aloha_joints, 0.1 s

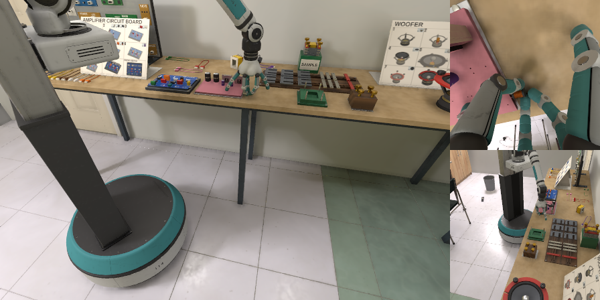R joints 22 64 74 0 42 106, 651 -236 797, 0 0 -100, -61 -79 0, 14, tips 0 -15 145, 98 -32 140, 8 11 145, -10 14 146, -98 -32 141. Torso joints 734. Base. Camera -81 -889 1239, 52 58 -63, 74 -67 -1
[0.380, 1.114, 1.287, 0.000, 0.740, 1.847, 0.09, 0.000, -0.015, 0.145, 0.098, -0.032, 0.140, 0.008, 0.011, 0.145, -0.010, 0.014, 0.146, -0.098, -0.032, 0.141, 0.734, 0.000, 0.000, 0.000]

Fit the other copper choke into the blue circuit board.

[0.376, 1.102, 1.312, -0.007, 0.722, 1.857, 0.06, 0.000, -0.012, 0.144, 0.097, -0.032, 0.140, 0.007, 0.011, 0.145, -0.008, 0.011, 0.144, -0.098, -0.032, 0.141, 0.734, 0.000, 0.000, 0.000]
